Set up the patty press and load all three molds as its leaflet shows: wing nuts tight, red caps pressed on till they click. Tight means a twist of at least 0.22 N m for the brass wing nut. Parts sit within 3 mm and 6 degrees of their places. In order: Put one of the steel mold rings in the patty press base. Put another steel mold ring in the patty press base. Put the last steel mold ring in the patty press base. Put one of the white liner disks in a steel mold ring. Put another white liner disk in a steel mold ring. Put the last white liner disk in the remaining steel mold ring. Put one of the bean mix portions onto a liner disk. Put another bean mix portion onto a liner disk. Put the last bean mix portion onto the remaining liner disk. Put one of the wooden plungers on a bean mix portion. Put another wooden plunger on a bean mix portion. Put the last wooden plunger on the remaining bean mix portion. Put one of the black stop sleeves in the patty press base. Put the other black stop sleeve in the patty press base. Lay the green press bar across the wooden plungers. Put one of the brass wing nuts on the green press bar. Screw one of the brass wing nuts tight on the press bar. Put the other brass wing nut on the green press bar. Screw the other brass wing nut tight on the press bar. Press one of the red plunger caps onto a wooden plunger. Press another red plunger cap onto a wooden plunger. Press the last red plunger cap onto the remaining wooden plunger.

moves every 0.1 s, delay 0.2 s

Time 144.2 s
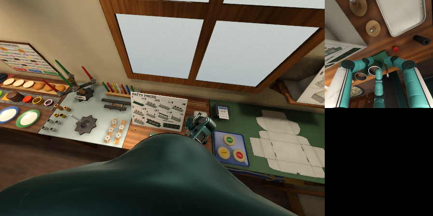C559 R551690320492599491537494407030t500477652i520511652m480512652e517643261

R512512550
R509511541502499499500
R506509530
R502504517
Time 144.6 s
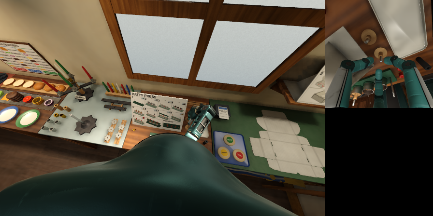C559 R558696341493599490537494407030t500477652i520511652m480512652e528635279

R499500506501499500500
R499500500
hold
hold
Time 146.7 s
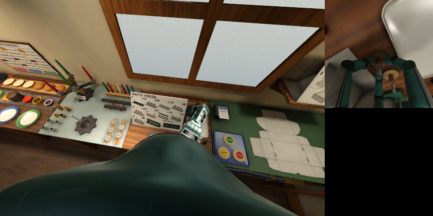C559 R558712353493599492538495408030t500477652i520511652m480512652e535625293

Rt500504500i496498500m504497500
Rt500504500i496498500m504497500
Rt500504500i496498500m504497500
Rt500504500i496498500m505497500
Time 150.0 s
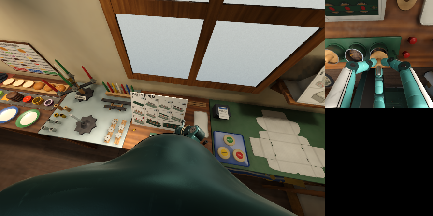C559 R532695301498599490576495435013t500485652i513507652m488507652e503645247

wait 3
R500506500502500500500
R500511501503500500500
R500513500
R500511500501500500500
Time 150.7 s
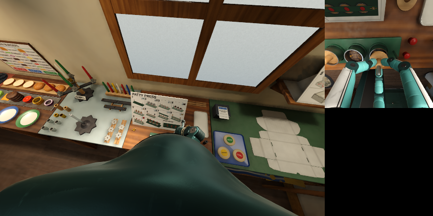C559 R532697302498600492576496435013t500485652i513507652m488507652e502645246

R500509500
R500507500
R500504500
R500501500
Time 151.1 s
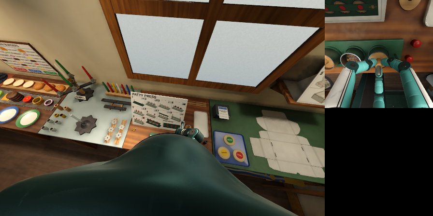C559 R532701302498600493576497435013t500485652i513507652m488507652e502645245

Ri488492493m512492493
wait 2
Rt500505498i494496497m506496497
Rt500501500i499500500m501500500
Rt500499500i501500500m499500500
Rt500498500i501501500m499501500
Rt500498499i502501499m498501499
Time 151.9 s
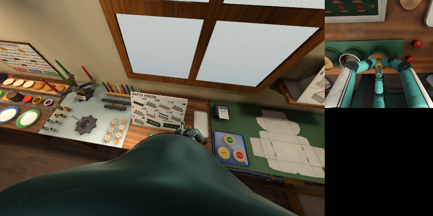C559 R532702302498600493576497435016t500484652i514508652m486508653e502645245

Rt500497499i502501499m498501499
Rt500494500i505503500m495503500
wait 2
Rm498501500
R500493500
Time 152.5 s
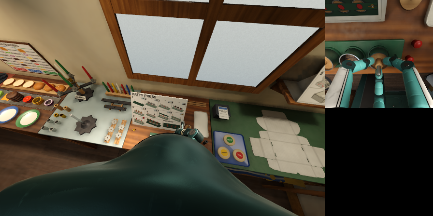C559 R532702302498600493576497435028t500477652i519511652m481511652e502645245

R501481500
R506471501500501500500
R515465501501502500500
R528470503501504500500
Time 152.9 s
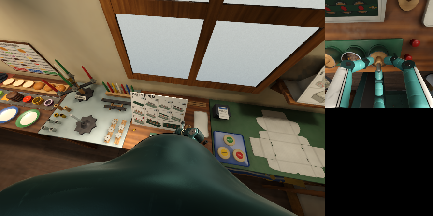C559 R532698301498600493576497435029t500477652i520511652m480511652e502645246

R540483506501507500500
R545496512501509500500
R543504520501510499500
R533510530501510498500
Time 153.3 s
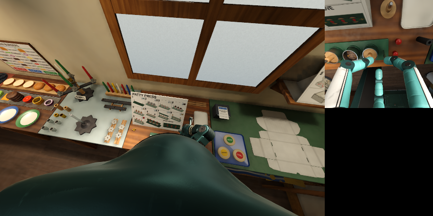C559 R544686303498600495571498430030t500477652i520511652m480512652e509645252

R520515538502510498500
R507518543502509498500
R498519544502508498500
R494517539502506498500
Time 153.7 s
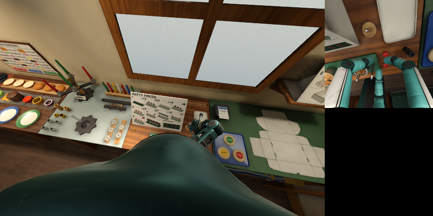C559 R558691318498600498558499418030t500477652i520511652m480512652e520642263

R493514530502504499500
R495509519502503499500
R497504508
hold
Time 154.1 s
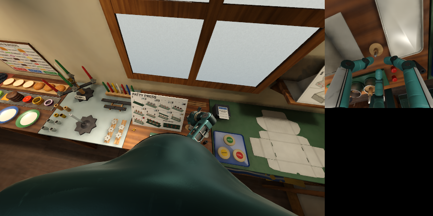C559 R557698333500600499551499414030t500477652i520511652m480512652e522640269

hold
hold
hold
R500506500
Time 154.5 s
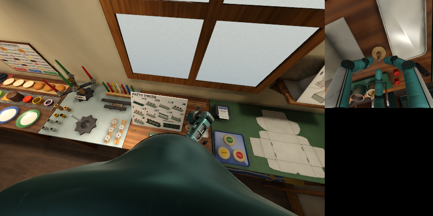C559 R556698334501600500550500414030t500477652i520511652m480512652e522640269

R500513500
R500517500
R500518500
R500518500
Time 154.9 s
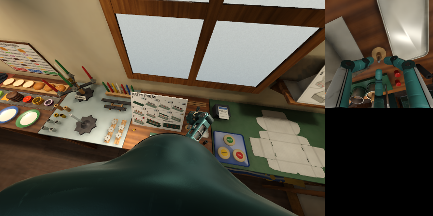C559 R556701334500600500550500414030t500477652i520511652m480512652e522640269

R500517500
R500514500
R500511500
hold
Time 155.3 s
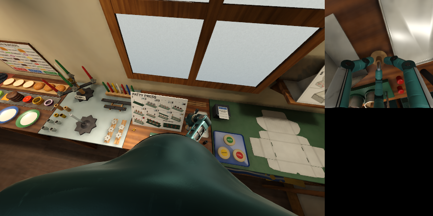C559 R556710334500600500550500414030t500477652i520511652m480512652e523640270

hold
hold
hold
Rt500504500i496498500m504498500
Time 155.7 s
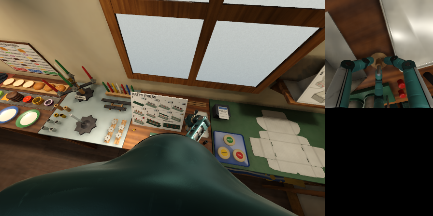C559 R556712334501600500550500414030t500477652i520511652m480512652e523639270

hold
Rt500504500i496498500m504498500
Rt500504500i496498500m504498500
Rt500504500i496498500m504498500
Rt500504500i496498500m504498500
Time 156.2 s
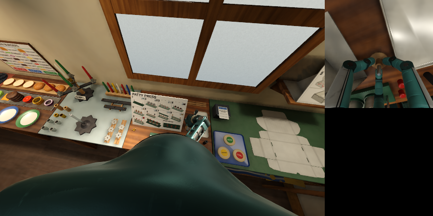C559 R556712334501600500550500414022t500481652i516509652m483510652e523639270

Rt500504500i496497500m504498500
Rt500502499i497498498m503498498
Rt500505497i492495495m508495495
R500501500t500509495i487493492m513493492
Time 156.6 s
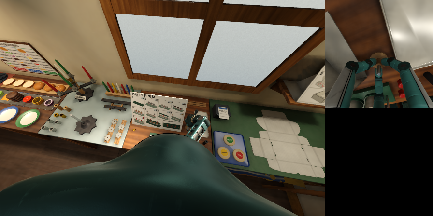C559 R556712334501600500550500414015t500484653i513508653m486508653e523639270

R500494497t500510495i487492492m513492492
R500482490500499500500
R499472480500497501500m512493493
R499466470500495501500
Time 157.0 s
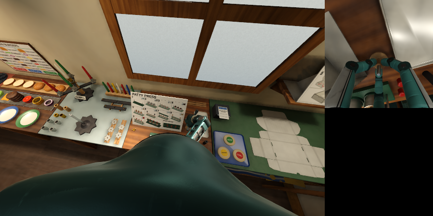C559 R556708332501600500551500414013t500485652i513507652m487507652e521640268

R497463464499494500500
R494463462499494500500
R488464465499493500500
R479465469499491500500
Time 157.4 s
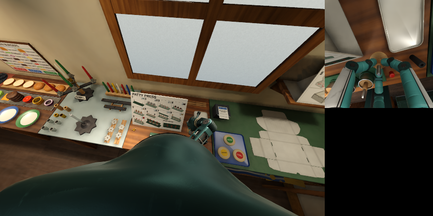C559 R555694320501600500557500418013t500485652i512507652m487507652e518643261

R468473476499489501500
R456486487499488501500
R449497495499487501500
R447504500499487501500
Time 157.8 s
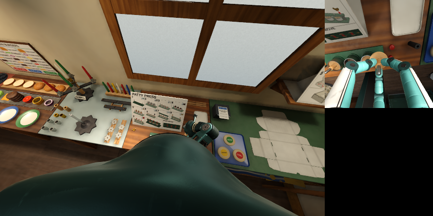C559 R544681308501600501568500427013t500485652i512507652m487507652e510644253

R450513500500487501500
R456525496500488501500
R466530494500490501500
R475526494500492501500
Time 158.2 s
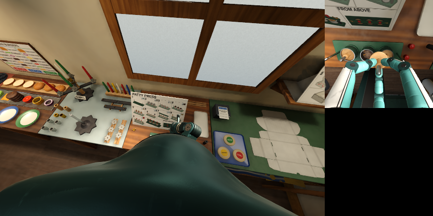C559 R522685307501600500581499441013t500485652i512507652m487507652e502645245

R485517495500495500500
R494508498
hold
R500500500501500501500
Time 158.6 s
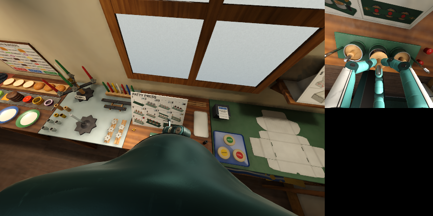C559 R513695304501600499587499450013t500485652i512507652m487507652e498644237

hold
hold
hold
hold
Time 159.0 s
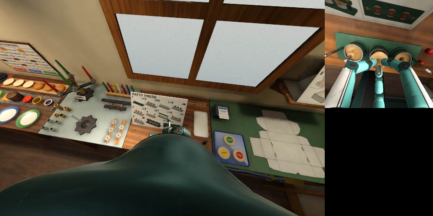C559 R512695304500600500587500450013t500485652i512507652m487507652e498644237

R500506500
R500511500501500500500
R499512500
R499511500
R500508500
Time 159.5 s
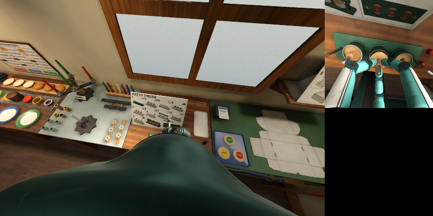C559 R512698304500600501587501450013t500485652i512507652m487507652e498644236

R500505501
R500503501
R500503501
hold
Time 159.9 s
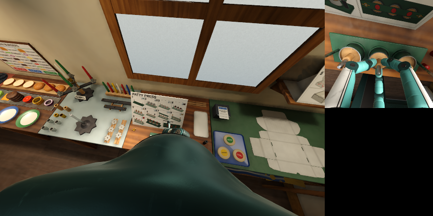C559 R512701304500600501587501450013t500485652i512507652m487507652e498644236

hold
hold
Rt500505498i494496497m506496497
Rt500501500i499500500m501500500
Rt500499500i501500500m499500500
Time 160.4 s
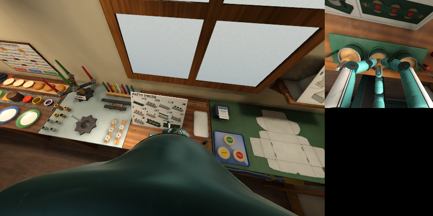C559 R512702305500600501587501450013t500485652i512507652m487507652e498644236

Rt500498500i501501500m499501500
Rt500498499i502501499m498501499
Rt500497500m498501500
Rt500493500i507504500m494504500
Rt500493501
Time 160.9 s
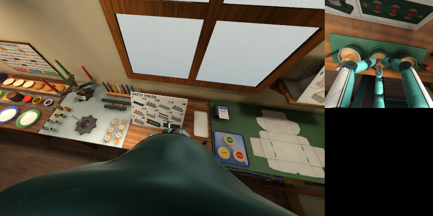C559 R512702305500600501587501450018t500483652i515508652m485509652e498644236

hold
Rm497502500
R500493500t500499500
R500482500
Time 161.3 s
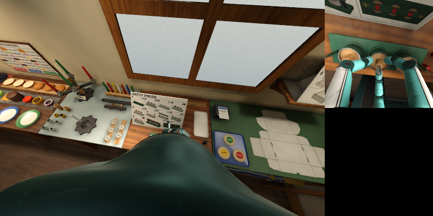C559 R512702305500600501587501450032t500476653i521512652m479512652e498644236

R506472502
R517467505500502501500
R529472508500504501500
R540484510499505500500
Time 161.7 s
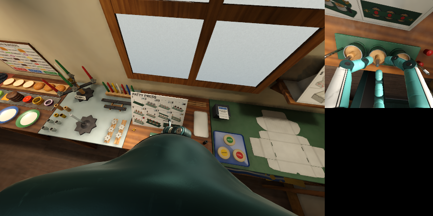C559 R514693305500600501586501450034t500475652i521512652m478513652e498644237

R546492510499506500500
R548495509499506500500
R549497506499506499500
R549500503499506499500
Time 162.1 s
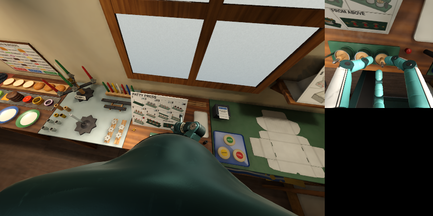C559 R535686310499600501581502442034t500475652i521512652m478513652e507645251

R548504500500506499500
R546510496500506499500
R546515493499505499500
R545516491500505499500
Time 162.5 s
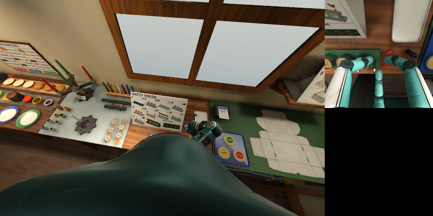C559 R556688310499600501576501434034t500475652i521512652m478513652e518643259

R544516488500506499500
R542517486499506499500
R536515488500504499500
R528511490500503499500
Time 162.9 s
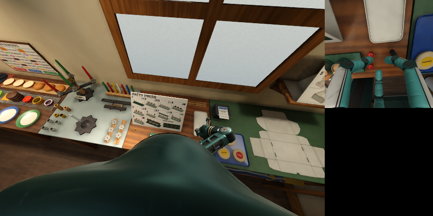C559 R573694305499600500570501429034t500475652i521512652m478513652e527640261

R517507493500502499500
R507503497
hold
hold
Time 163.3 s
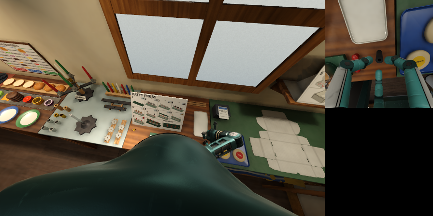C559 R584699301500600500568500426034t500475652i521512652m478513652e535637262

hold
hold
R500506501
R500511501
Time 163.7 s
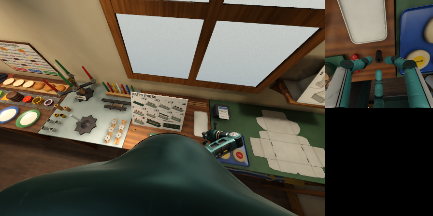C559 R584699301500600500568500426034t500475652i521512652m478513652e536637262

R500513501
R500513501
R500512500
R500509500
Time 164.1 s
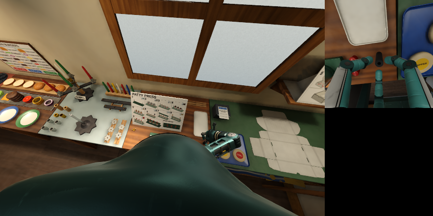C559 R584704302500600500568500426034t500475652i521512652m478513652e536637262

R500505500
hold
hold
hold
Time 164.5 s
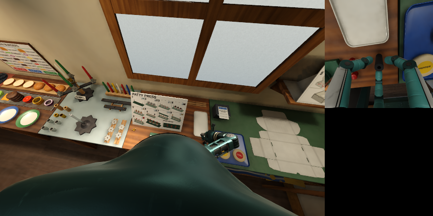C559 R584707302500600500568500426034t500475652i521512652m478513652e537637262

Rt500505500i496498500m503498500
hold
Rt500505500i496498500
Rt500505500i496498500m503498500
Rt500505500i496498500m503498500
Rt500505500i496498500m503498500
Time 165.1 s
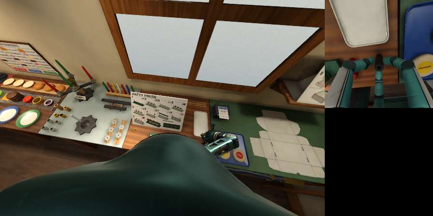C559 R584707302500600500568500426026t500480652i518510652m480511652e537637262

Rt500505500i496498500m503498500
Rt500501499i499499499m501500500
Rt500505497i494496496m505497497
Rt500509495i489494493m511494494
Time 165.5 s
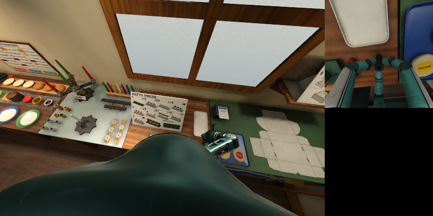C559 R584707302500600500568500426019t500485653i515509653m483510653e537637262

Rt500511495i486492493m513492493
hold
R497494500500501500500i488493494
R492484499500503500500
